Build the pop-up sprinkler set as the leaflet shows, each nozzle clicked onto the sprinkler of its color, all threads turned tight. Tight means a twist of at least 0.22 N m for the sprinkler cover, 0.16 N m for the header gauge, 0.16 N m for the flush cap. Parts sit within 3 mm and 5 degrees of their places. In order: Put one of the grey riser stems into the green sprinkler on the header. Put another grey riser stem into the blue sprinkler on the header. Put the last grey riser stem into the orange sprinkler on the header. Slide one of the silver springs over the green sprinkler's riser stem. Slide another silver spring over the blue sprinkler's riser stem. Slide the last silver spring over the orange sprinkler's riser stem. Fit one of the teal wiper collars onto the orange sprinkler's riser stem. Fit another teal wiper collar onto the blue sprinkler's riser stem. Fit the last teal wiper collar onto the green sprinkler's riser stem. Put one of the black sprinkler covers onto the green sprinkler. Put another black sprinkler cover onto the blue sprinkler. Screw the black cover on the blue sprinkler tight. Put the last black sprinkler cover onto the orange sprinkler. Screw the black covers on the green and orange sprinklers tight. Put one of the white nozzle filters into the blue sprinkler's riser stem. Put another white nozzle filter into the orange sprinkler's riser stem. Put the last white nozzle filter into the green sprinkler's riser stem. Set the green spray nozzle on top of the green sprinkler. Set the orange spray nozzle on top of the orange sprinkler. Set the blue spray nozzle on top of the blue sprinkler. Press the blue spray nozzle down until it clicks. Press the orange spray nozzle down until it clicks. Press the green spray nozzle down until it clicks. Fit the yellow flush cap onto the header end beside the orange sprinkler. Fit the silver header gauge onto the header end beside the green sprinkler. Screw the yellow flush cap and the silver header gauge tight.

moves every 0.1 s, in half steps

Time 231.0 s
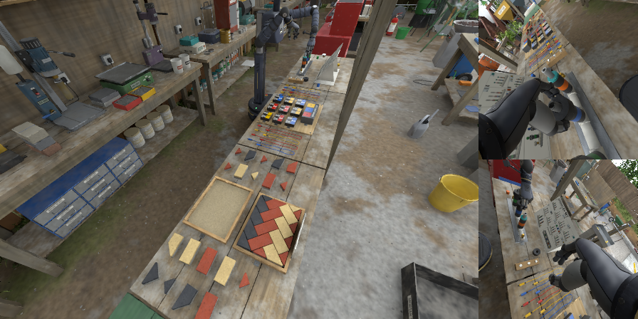C547 R607638737500600501594500533027t515526624i523568626m507568625r490540566l479539559e538646751 L675703837500600500543500590047t515485625i524423625m506424625r490457556l478458551e699629931

L498500505501572503500
L498502505500586500500
L498502505500600500500
L498500504502606501500
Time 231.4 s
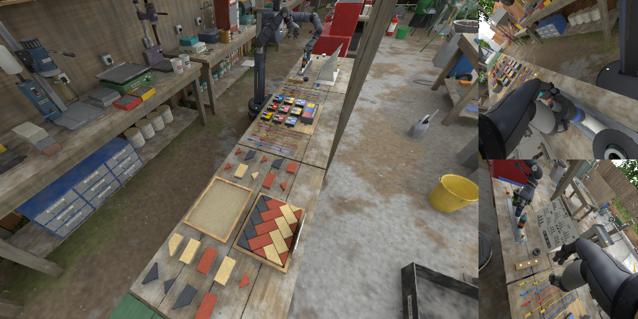C547 R607638737500600501594500533027t515526624i523568626m507568625r490540566l479539559e538646751 L675703837500600500588500547047t515485625i524422625m506424625r490457556l478458551e698643923

L498500504502592501500t502489499i499508499m500506499e488510420
L500498504502550501500t501497500i500502500m500502500
L501496503500502500500t500501500i500499500m500499500
L501496503500450500500t500502500i500497500m500498500e508494545
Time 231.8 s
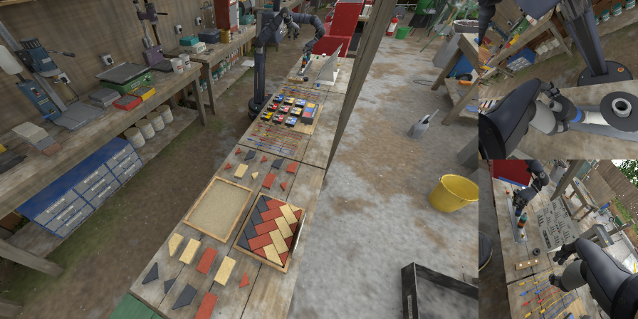C547 R607638736500600501594500533027t515526624i523568626m507568625r490540566l479539559e538646751 L674703837499600500600501510049t515487625i524422625m506423626r490457556l478458551e697644913

L501498503500412500500t501503500i500496500m500496500
L501498503500398500500t501504500i500495500m500494500r500500501l500500501e510476586
L500498500500400500500m500494500r500502504l500501504
L499496497500414500500m500495499r500503505l500501503e503452552
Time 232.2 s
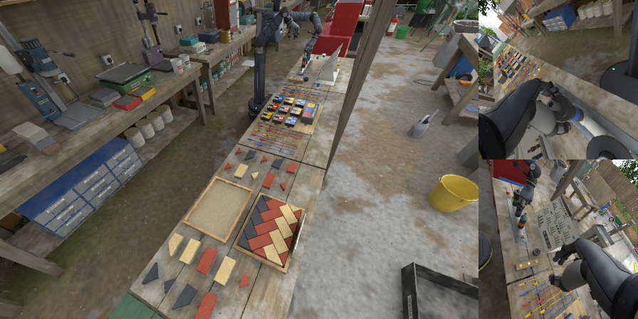C547 R607638737500600501594500533027t515526624i523568626m507568625r490540566l479539559e538646751 L675703837500600501570499571059t516491625i524417625m506417626r490458557l478459552e699640929

L498498499500428500500m500498500r500502506l501502505e499440530
L500498500500434500500m500501500l500500503
L500498500499438502500t499500500l500500503
L497498501499442502500m500501500r500500502l500500502e499486508
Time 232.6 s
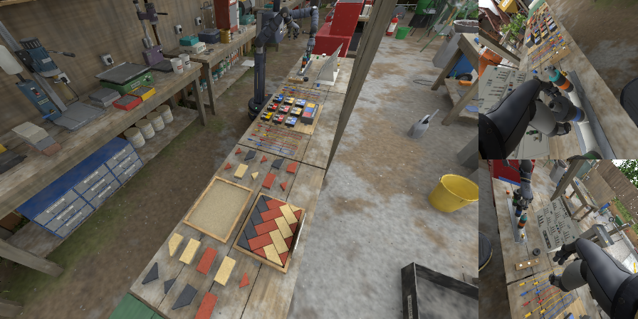C547 R607638737500600501594500533027t515526624i523568626m507568625r490540566l479539559e538646751 L675703837500600501526499597060t515491625i524416625m506415625r490460563l478460557e698628933

L496500500500442500500r500500502e502534514
Re500500500 L498502499500434500500r500500502e503574512
L503502499500418500500r500500502l501500501e499590497
L505498498501406498500
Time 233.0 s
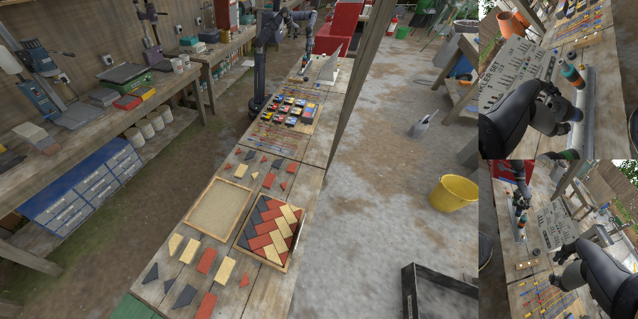C547 R607638737500600501594500533027t515526624i523568626m507568625r490540566l479539559e538646751 L674703837499600501475499597060t515491625i524416625m506416625r490460565l478460559e699640935

L502498496501400498500
L499500497501398498500t500496500i500505500m500505500l500501501
L499500497501396498500e489528403
L501500498501412498500t500496500i500505500m500505500
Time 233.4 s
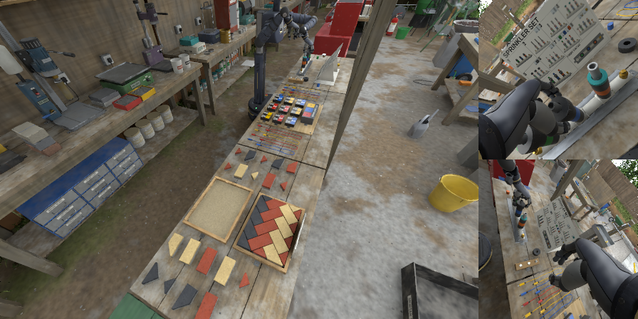C547 R607638737500600501594500533027t515526624i523568626m507568625r490540566l479539559e538646751 L675703837499600499414499552054t515489625i524420625m506419625r490460566l479461560e697649919

L500500500503454499500t500496500i500505500m500505500
L499500502503486499500t500496500i500505500m500501500
Lt500499500i500501500m500501500
Lt501492499i499503500m500504499r500500499l500500499
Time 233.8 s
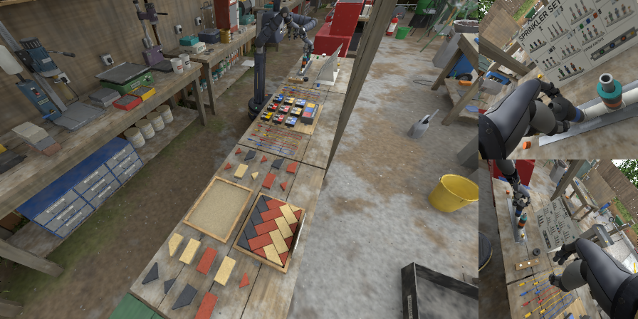C547 R607638737500600501594500533027t515526624i523568626m507568625r490540566l479539559e538646751 L675702837500600500405500532051t515487625i524422625m506421626r490460566l479461560e696651912

L500502500500518500500t501486498i499506499m500508498r500500497l501500497
L500502500500558500500t501483498i499509499m500509498e513476554
L499500502500590500500r500500497l501499497
L501500503499602502500t501482497i499510499m500510498r500500497l501500497
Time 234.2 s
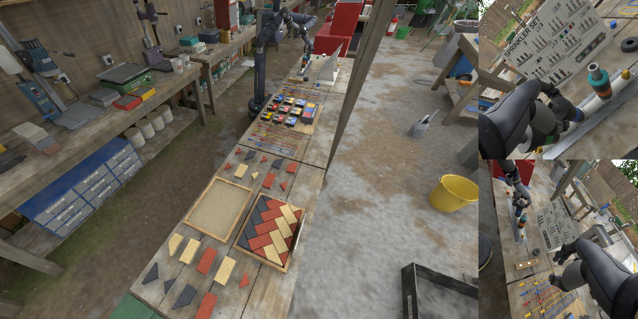C547 R607638737500600501594500533027t515526624i523568626m507568625r490540566l479539559e538646751 L675703837500600500425500566048t515485625i524423625m506422625r490460563l479461557e698647923

L499500502499600502500r500500497l500500498e504472583
L500502500500592500500r500500497l500500498e502460554
L500502500500586500500e502450534
L499500502499576502500r500499497l500499498
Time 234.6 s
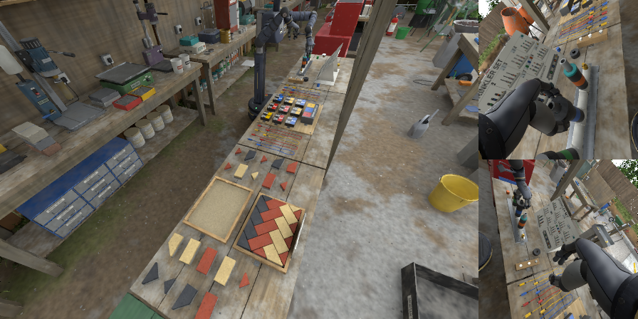C547 R607638737500600501594500533027t515526624i523568626m507568625r490540566l479539559e538646751 L674703837500600501486499599047t515485624i524423625m506423625r491460560l479461554e699638935

L502502501499568502500
L502502501499564502500
L502500501499566502500r499499499l500499498
L503500499500570500500e499552487
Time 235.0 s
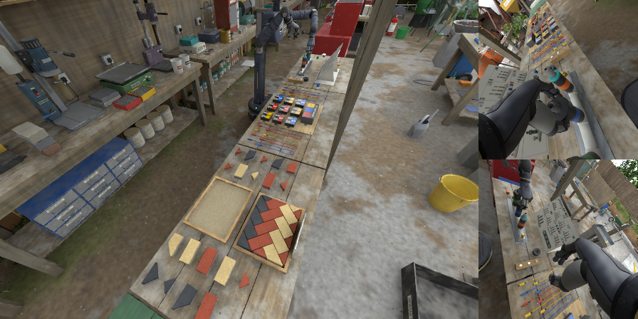C547 R607638737500600501594500533027t515526624i523568626m507568625r490540566l479539559e538646751 L674703837500600500536500593047t516485624i524423626m506423625r490459557l479460552e699636935

L501500498500572500500e495584476
L502500501499580502500t499482497m500508498r500499499l500499499
L502502501499594502500
L501502498500602500500
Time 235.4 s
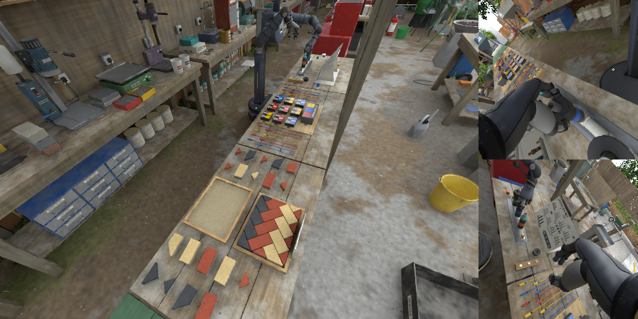C547 R607638737500600501594500533027t515526624i523568626m507568625r490540566l479539559e538646751 L675703837500600500583501555047t516485624i524422626m506422625r490458556l478458551e698649926

L501500498502602501500t498485498i499509499r500499499
L501500498502572501500t499493499i500504499m500504499
Lt500501500i500499500m500499500r500501500
L500500500501476498500t500502500i500498500m500498500r500501501e504496520
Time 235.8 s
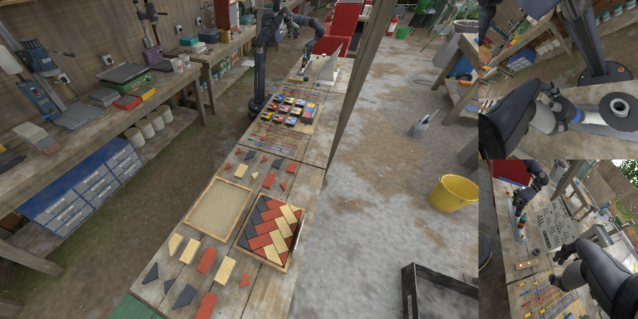C547 R607638737500600501594500533027t515526624i523568626m507568625r490540566l479539559e538646751 L675703837499600500600501507049t517486624i524422625m506422625r490458556l478458550e696651913

L500500500501430498500t499503500i500497500m500497500
L499500502502404501500t500503500i500496500m500496500e510494586
L499500502502398501500t500504500i500495500m500495500r500501502l500501503
L499498502500406500500t500503500r500501506
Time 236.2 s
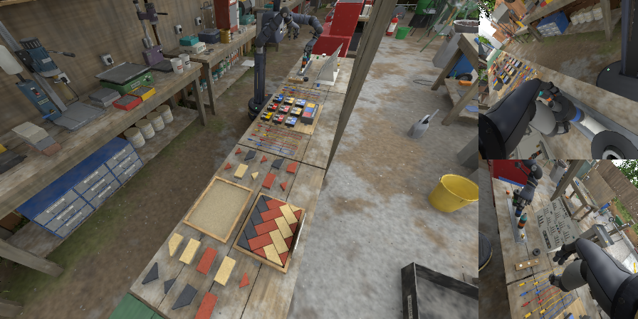C547 R607638737500600501594500533027t515526624i523568626m507568625r490540566l479539559e538646751 L675703837500600501576499565057t516490624i524417626m506417625r490459557l478458551e698649928

L498498499497416501500t499501500l501502506
L498500499500422500500l500501503e501472536
L498500499500424500500r500500502e499488522
L497500501500426500500r500500502l500500502e494532519
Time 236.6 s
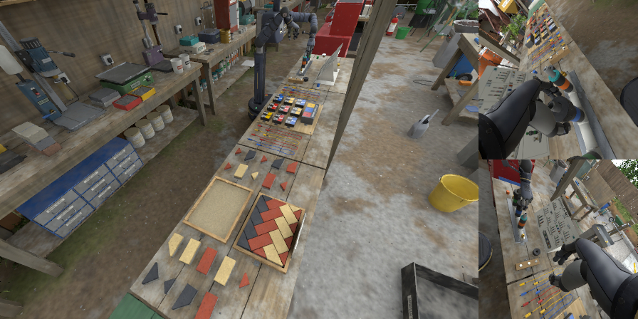C547 R607638737500600501594500533027t515526624i523568626m507568625r490540566l479539559e538646751 L675703837500600501525499597060t515491624i524415626m506416625r490460563l478460556e698645937

L499502502500424500500i500501500r500500502e486572507
L503500499500410500500r500500502e483582488
L503500499500400500500r500500502l501500502
L501500498500396500500
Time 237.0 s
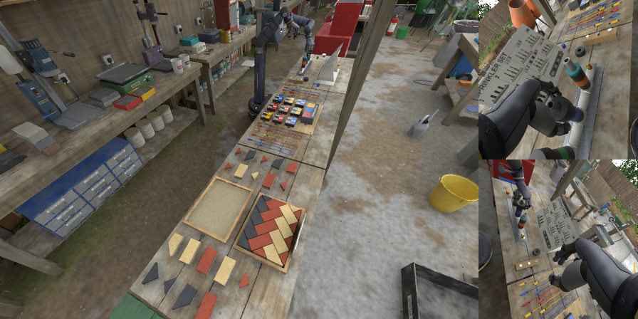C547 R607638737500600501594500533027t515526624i523568626m507568625r490540566l479539559e538646751 L674703837499600500460499592060t515491624i524416626m506416625r490460565l478460558e695660935

L502500496501396498500t500495500i500505500m500505500l501501502
L501500498503396499500
L500500500503408499500t500495500i500505500m500505500e480528408
L500500500503448499500t500496500i500505500m501505500
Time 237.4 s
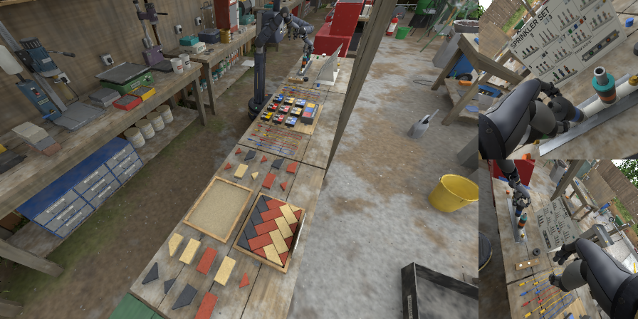C547 R607638737500600501594500533027t515526624i523568626m507568625r490540566l479539559e538646751 L675703837499600499408499540052t515487624i524420626m506420626r490460566l479461560e692668917

L500500500503484499500t500501500i499505500m501500500
Lt501498500i499501500m500501500
Lt501491499i499503499m500504499r500500498l500499498
Lt502483498i499506499m500508498r500500497l500500497
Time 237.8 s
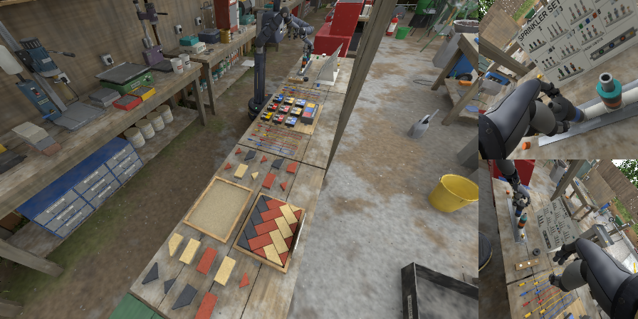C547 R607638737500600501594500533027t515526624i523568626m507568625r490540566l479539559e538646751 L675703837499600500406500533050t515486624i524422626m506421626r490460566l479461560e691668915

Lt502482498i499508499m500508498
L500500500500530500500t502482497i499510499m499510498r500500497l501500497
L502500501500574500500r500500497
L502500501500598500500m500509498r500500497l501499498e521464590
